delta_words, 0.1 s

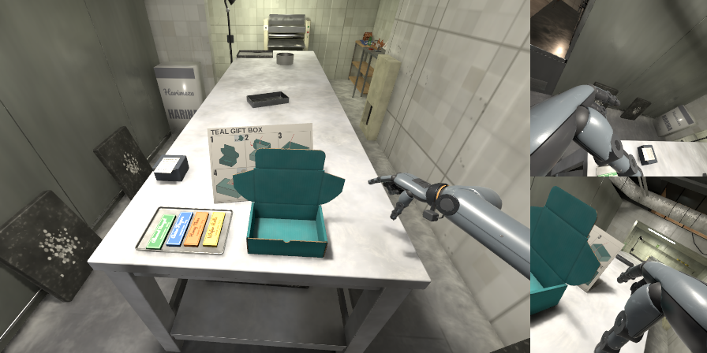R 359 488 522, -26 90 36, -29 -43 86, 71, tips 17 -13 122, 29 105 124, 6 44 75, -13 40 67. L -453 184 244, 17 32 93, 96 -27 -9, 71, tips 17 13 122, 29 -105 124, 6 -44 75, -13 -40 67. Base. Head 3 38. Camera 683, 0 62 79, 100 0 0

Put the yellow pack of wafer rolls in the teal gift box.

R right 0 close 1t500500500i500500500m500500500r500500500 L right 2 away 2 tipright 1 close 1t500500500i500500500m500500501r500500500 B500500500
